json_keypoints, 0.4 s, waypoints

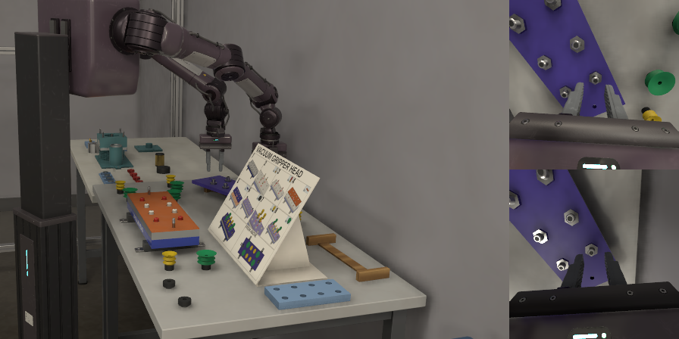R 626 -172 96, 0 0 -100, 89 -45 0, 32. L 564 34 97, 0 0 -100, -82 57 0, 32. Base. Camera -957 -1653 640, 70 68 -23, 71 -71 4
{"right": {"points": [625.9, -172.0, 215.9, 602.6, -160.8, 95.9, 648.6, -184.0, 95.9]}, "left": {"points": [564.0, 34.1, 216.8, 543.1, 48.8, 96.7, 585.5, 19.1, 96.9]}, "base": [0.0, 0.0, 0.000]}

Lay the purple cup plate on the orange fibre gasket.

{"right": {"points": [619.8, -172.4, 177.5, 596.8, -160.4, 57.5, 642.7, -184.1, 57.4]}, "left": {"points": [562.8, 35.6, 179.6, 541.9, 50.4, 59.5, 584.1, 20.4, 59.6]}, "base": [-0.2, 0.0, 0.000]}
